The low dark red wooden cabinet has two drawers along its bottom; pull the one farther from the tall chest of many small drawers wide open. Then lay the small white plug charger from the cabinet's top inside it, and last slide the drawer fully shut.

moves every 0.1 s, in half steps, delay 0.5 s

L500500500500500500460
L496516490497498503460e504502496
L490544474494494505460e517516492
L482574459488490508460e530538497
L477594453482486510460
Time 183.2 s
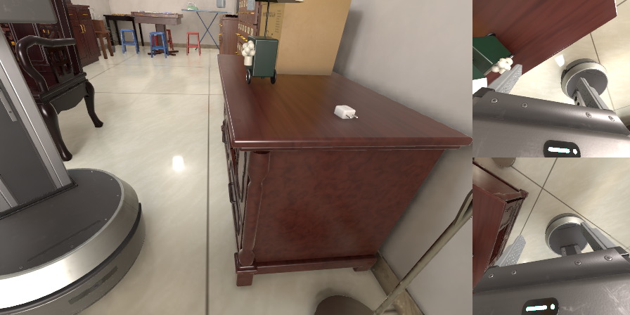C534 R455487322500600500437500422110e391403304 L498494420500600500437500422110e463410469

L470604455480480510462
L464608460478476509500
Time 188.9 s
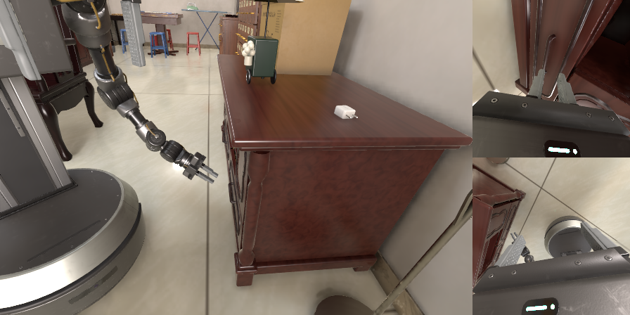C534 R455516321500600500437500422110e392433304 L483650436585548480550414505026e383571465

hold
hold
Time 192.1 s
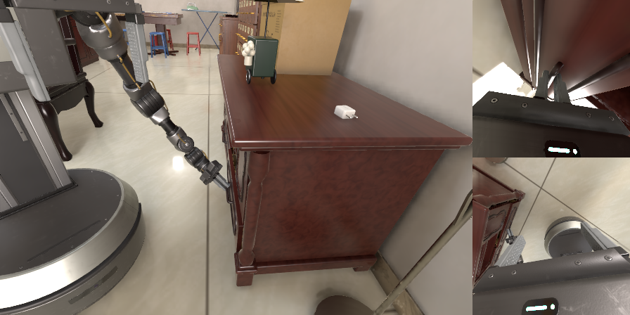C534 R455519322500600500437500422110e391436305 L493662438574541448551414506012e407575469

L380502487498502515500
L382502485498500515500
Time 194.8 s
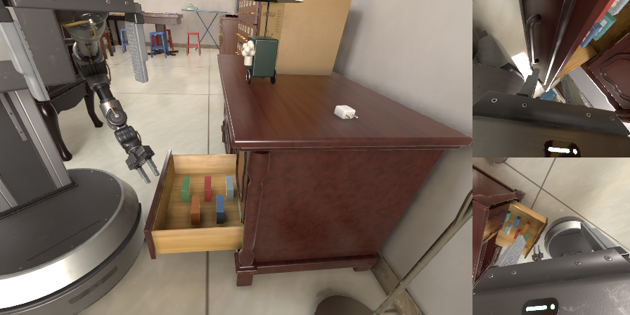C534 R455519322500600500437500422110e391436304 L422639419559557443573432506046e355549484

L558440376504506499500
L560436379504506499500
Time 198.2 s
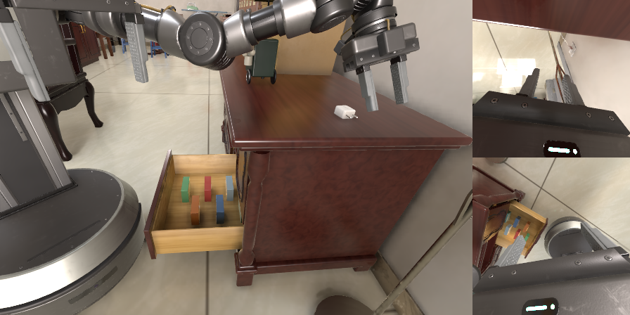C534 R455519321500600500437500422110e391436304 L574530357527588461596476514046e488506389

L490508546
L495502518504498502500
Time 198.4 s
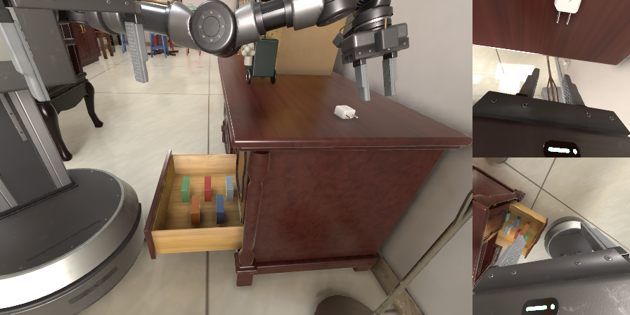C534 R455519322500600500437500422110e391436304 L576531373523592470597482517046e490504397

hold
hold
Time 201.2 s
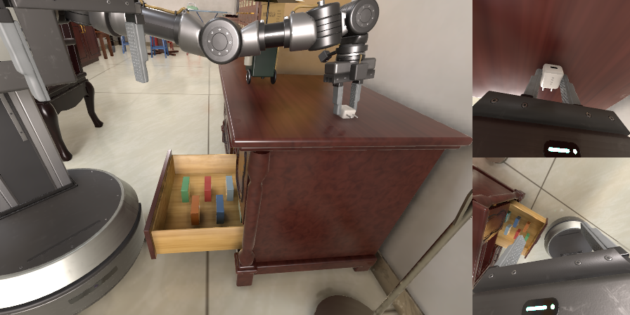C534 R455519322500600500437500422110e391436304 L575547391515598486597488522036e491509404

L462510392505488493500
L457516393503488494500
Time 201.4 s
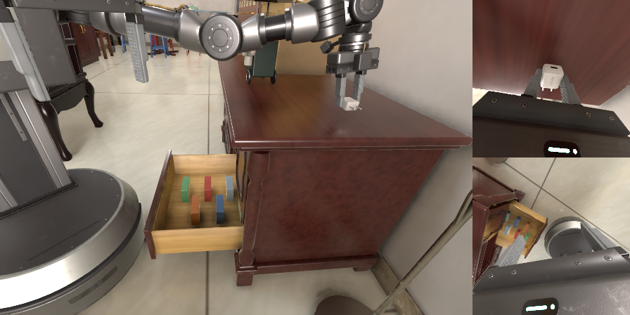C534 R455519322500600500437500422110e391436304 L574541387517598487596487523036e491508401

L454520396502488493500
L449524401502488493500
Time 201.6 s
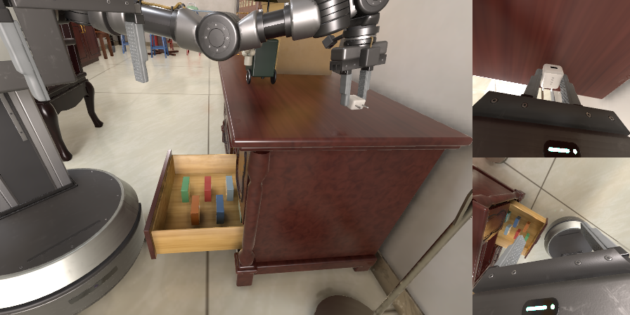C534 R455519321500600500437500422110e391436304 L572539377519598490595485527036e489509395

L444528405500488492500
L441534411498488491500
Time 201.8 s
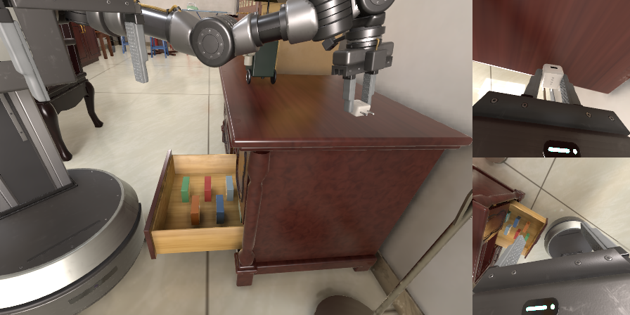C534 R455519322500600500437500422110e391436305 L568540367522597492593482531036e486512389

L437540415498488491500
L432546421496488490500
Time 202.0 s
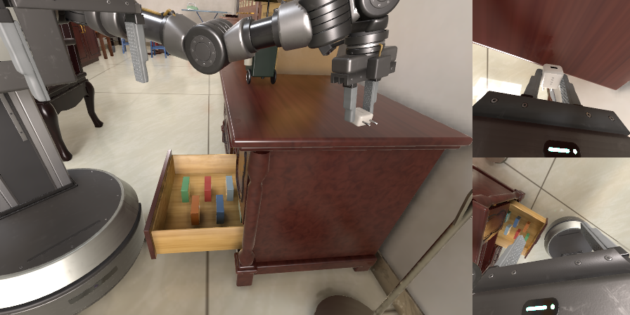C534 R455519321500600500437500422110e391436305 L564542356524597494592480535036e483514383

L429552427495490488500
L427560437494490487500
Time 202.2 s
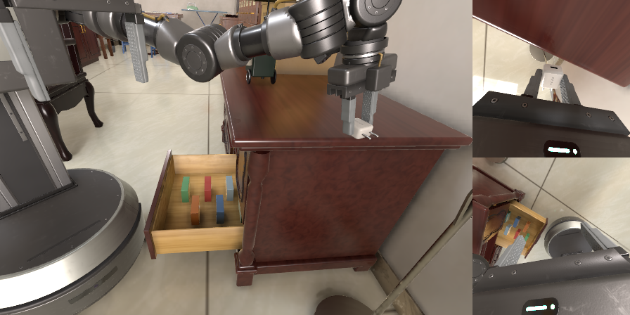C534 R455519322500600500437500422110e391436305 L559544346527596496589477538036e480518379

L425566444494492487500e459576505
L424570458492492485500e459582518
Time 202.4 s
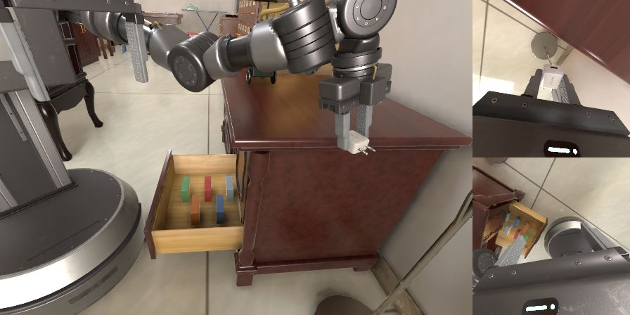C534 R455519321500600500437500422110e391436304 L553548337530595496587474542036e477523375

L425576468490494482500
L426582481487494482500
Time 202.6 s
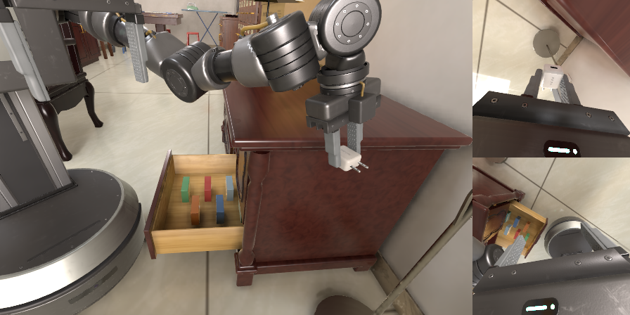C534 R455519321500600500437500422110e391436304 L547552330534594496584471546036e473529373

L428586492487496482500
L433586506487498482500
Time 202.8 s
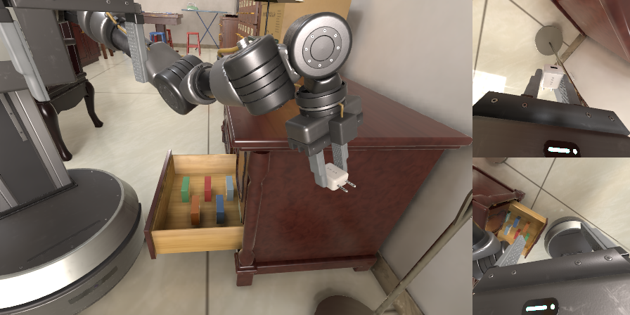C534 R455519321500600500437500422110e391436304 L539559323539592496581469549036e468536373

L435590518487500482500
L442590531487502485500
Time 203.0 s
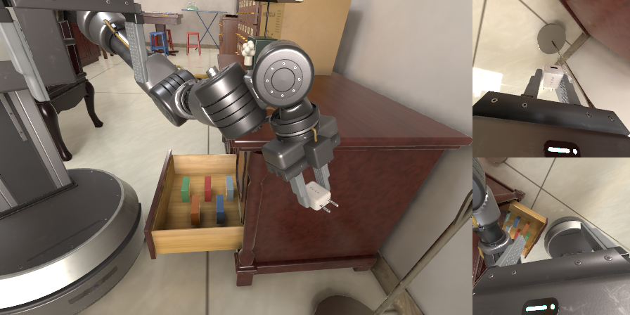C534 R455519321500600500437500422110e391436304 L532565319544590494578466552036e465545376

L447588543488502487500
L453584556489502488500
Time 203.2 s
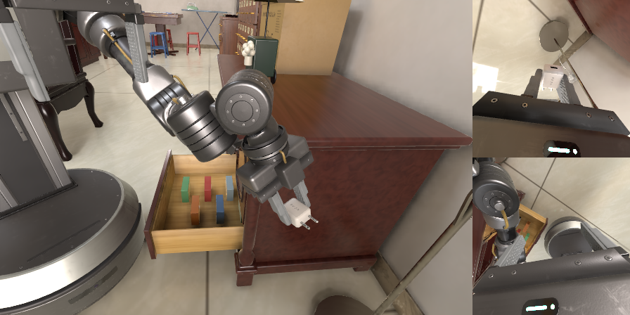C534 R455519321500600500437500422110e391436304 L525574317549586491575463555036e460553380

L456584561491502490500e407574581
L460582569490504495500e402564585
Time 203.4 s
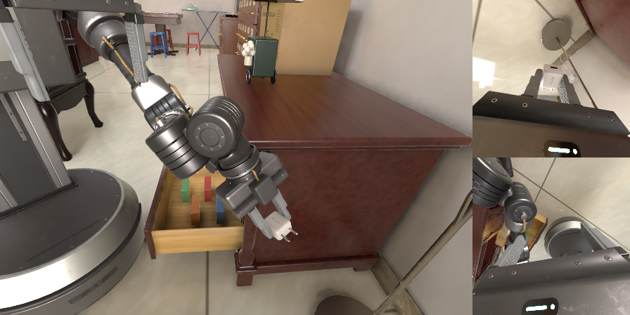C534 R455519321500600500437500422110e391436304 L518582318555583487572461557036e455561385

L462578574492504500500
L463574582496504504500
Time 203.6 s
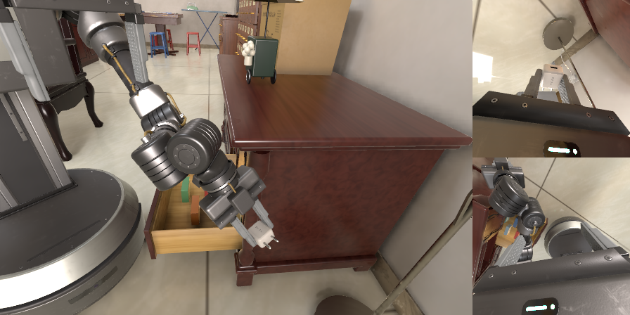C534 R455519321500600500437500422110e391436304 L512591322558579483571461559036e447569392

L464572586497504508500e407530573
L464568589498502513500e415520563
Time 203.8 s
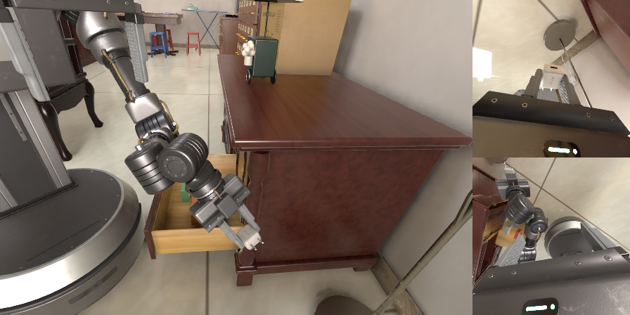C534 R455519321500600500437500422110e391436304 L508600327561576480570460560036e438577399

L463568593500502518500e414516545
L461564594503502524500e408510508
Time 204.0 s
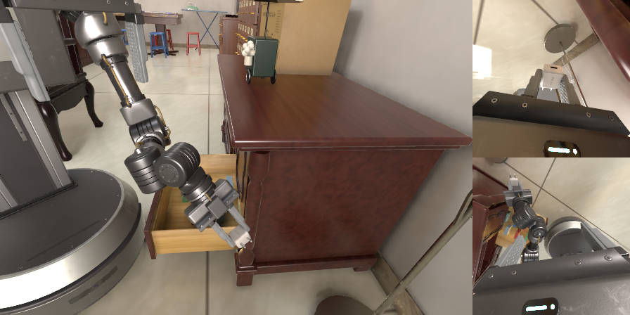C534 R455519321500600500437500422110e391436304 L504608334562575477570461560036e428582408

L460562596506500530500e415506483
L455556594508500536500
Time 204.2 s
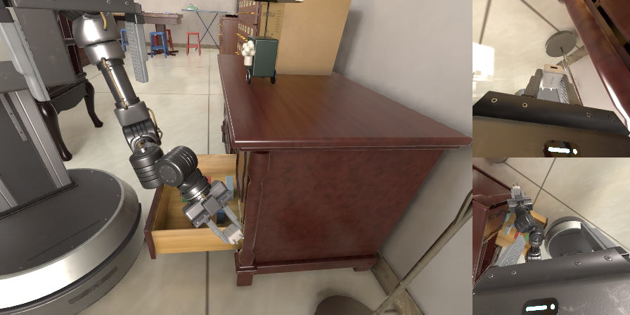C534 R455519321500600500437500422110e391436304 L500615342560576475571463560036e419586415

L456552591511498539500
L455544584512498540500
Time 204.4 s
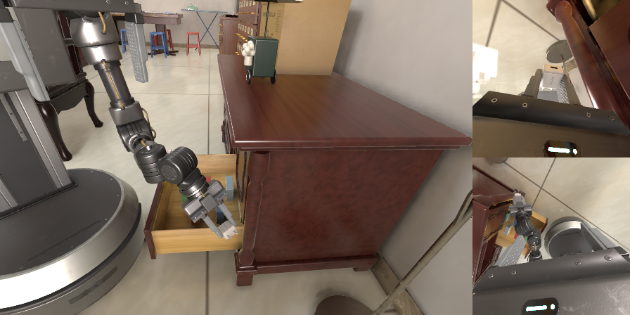C534 R455519322500600500437500422110e391436304 L496622351556579474573467559036e410587420

L456542574514498539500
L461550562512498535500
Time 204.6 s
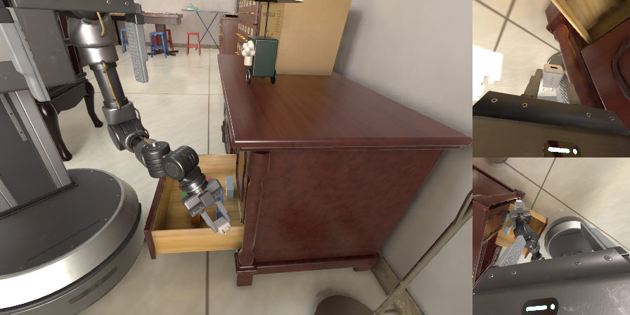C534 R455519322500600500437500422110e391436304 L493628360549583474577473558036e401588418

L472560550508498527500
L483564529505498517500
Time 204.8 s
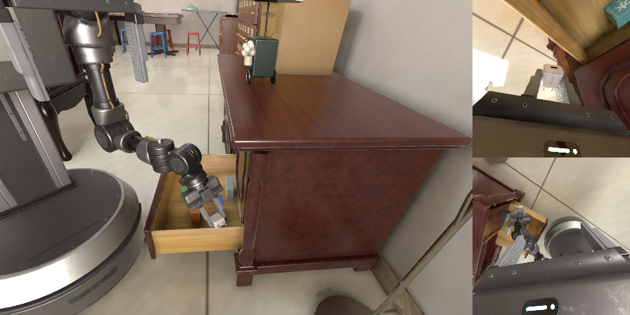C534 R455519321500600500437500422110e391436305 L488634369538590477579481558036e396588414

L494558511
L499536501
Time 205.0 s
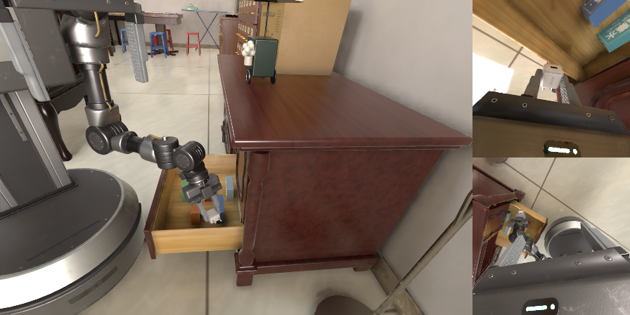C534 R455519321500600500437500422110e391436305 L483638378526595481581490558036e395587411

L500514500
hold
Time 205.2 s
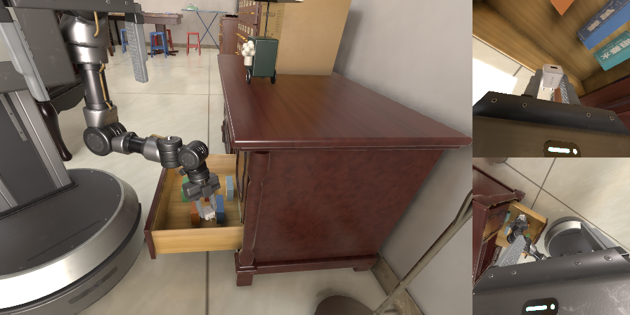C534 R455519322500600500437500422110e391436305 L479644384515598484581497558036e396587410

hold
L501526499
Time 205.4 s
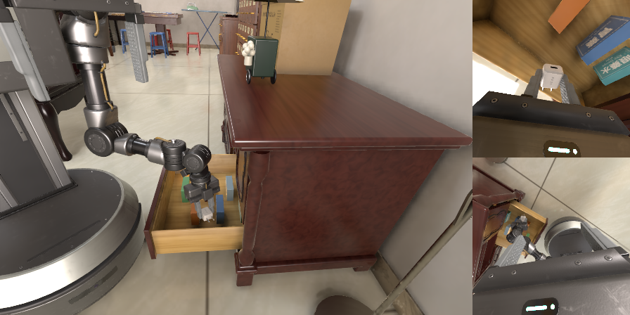C534 R455519322500600500437500422110e391436305 L478650386510598486581501559036e397587410

L501552499e515500508
L503572500
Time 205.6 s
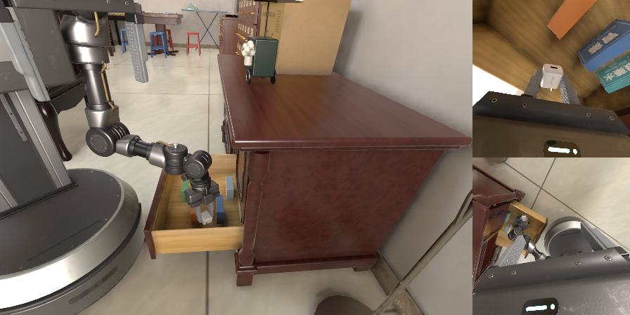C534 R455519322500600500437500422110e391436305 L478653386510598486581500559036e397587410

L501574501
L500564500
